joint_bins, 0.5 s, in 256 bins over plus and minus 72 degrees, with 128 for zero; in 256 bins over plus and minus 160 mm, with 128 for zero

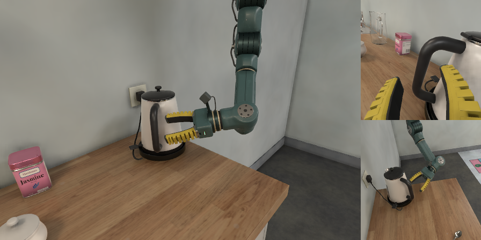R joints -31 -6 5 50 -89 -76 -74, 365 -45 143, 65 -74 -17, -64 -65 41, 62. Torso joints 622. Base. Camera 738 407 422, -63 -67 -40, -71 70 -4

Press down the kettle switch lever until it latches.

138 131 127 125 121 135 130 171 128 128 128 128
